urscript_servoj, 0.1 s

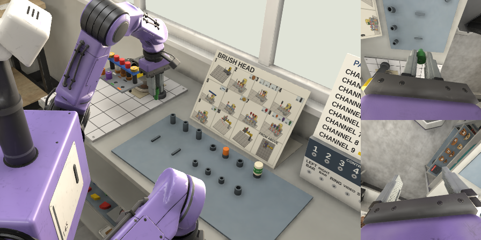R joints 150 52 57 121 -17 -108 93, 380 -189 333, 0 0 -100, 0 100 0, 94. L joints 157 -2 -64 117 45 -67 73, 277 546 256, 1 0 -100, -74 -67 0, 21. Torso joints 749. Base. Camera 398 -591 1001, -3 79 -61, 100 3 0
servoj([2.6216, 0.9112, 0.9952, 2.1103, -0.3047, -1.8931, 1.6159]) # right
rq_move(0) # right
servoj([2.7315, -0.0375, -1.1200, 2.0488, 0.7917, -1.1626, 1.2719]) # left
rq_move(197) # left
set_torso([0.749])
set_base([0.000, 0.000, 0.0000])

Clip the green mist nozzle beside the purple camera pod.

servoj([2.6225, 0.9097, 0.9957, 2.1096, -0.3028, -1.8940, 1.6167]) # right
servoj([2.7201, 0.0349, -1.3004, 1.9772, 0.8014, -1.2409, 1.1461]) # left
rq_move(224) # left
set_base([0.000, 0.000, 0.0003])
